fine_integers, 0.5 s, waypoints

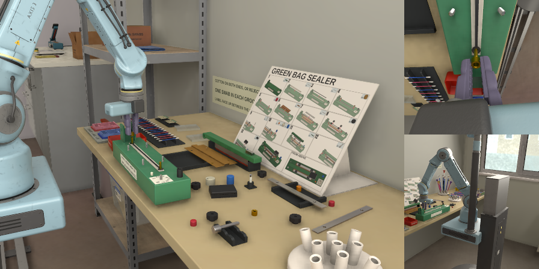R 425 132 99, 0 -1 -100, -98 -18 0, 11. Base. Camera 79 -977 417, 44 85 -28, 89 -46 0
42513,13224,9856,24111,-20050,67,1143,0,0,0

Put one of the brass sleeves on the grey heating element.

42467,13255,9388,24180,-20100,36,0,5,3,1
